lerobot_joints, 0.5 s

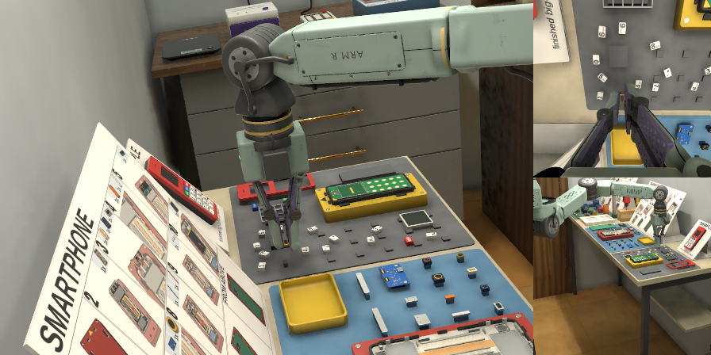R joints -48 105 97 81 74 86 54, 808 78 807, 0 0 -100, -100 -7 0, 7. Torso joints 558. Base. Camera 801 934 1259, 2 -92 -39, -99 4 -14
{"j1.pos": -48.5, "j2.pos": 105.4, "j3.pos": 96.5, "j4.pos": 81.4, "j5.pos": 73.7, "j6.pos": 86.0, "j7.pos": 54.4, "grip.pos": 6, "t1.pos": 557.5, "forward.pos": 0.0, "left.pos": 0.0, "turn_left.pos": 0.0}

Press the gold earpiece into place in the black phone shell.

{"j1.pos": -47.0, "j2.pos": 109.0, "j3.pos": 95.1, "j4.pos": 95.8, "j5.pos": 71.5, "j6.pos": 83.3, "j7.pos": 39.0, "grip.pos": 6, "t1.pos": 558.5, "forward.pos": -0.1, "left.pos": 0.0, "turn_left.pos": 0.0}
